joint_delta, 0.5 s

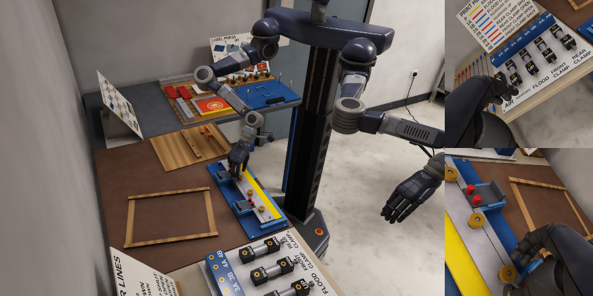R joints 27 66 -120 102 18 -69 97, 428 -43 80, 0 -1 -100, 100 9 0, 33, tips 15 23 124, 24 71 126, 6 71 125, -10 41 65, -22 39 59. L joints 26 87 90 72 -54 -107 -115, 401 560 273, 0 0 -100, -92 38 0, 96, tips 15 12 123, 21 -106 124, 4 -106 125, -13 -107 122, -28 -104 102. Torso joints 732. Base. Camera 1257 632 1014, -58 -55 -60, -68 73 -1

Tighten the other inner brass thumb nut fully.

R524521476505494576449499t500500500i500500500m500500500r500500500l500500499 B500500500
